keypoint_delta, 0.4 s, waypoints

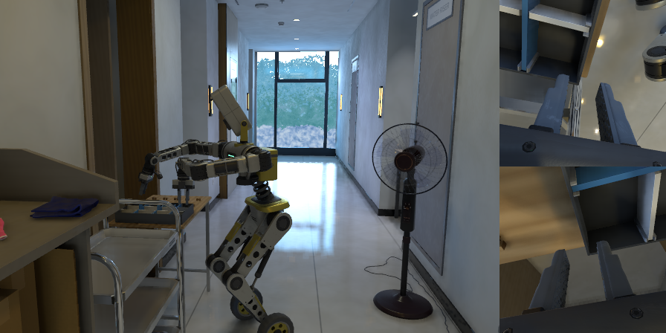R -633 518 2352, -31 95 4, -12 0 -99, 30. L -351 518 2106, -2 99 -14, 99 0 -11, 29. Base. Camera 1312, 0 15 99, 100 0 0

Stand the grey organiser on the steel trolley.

R500579500500501500500501500 L500580500500499500500500500
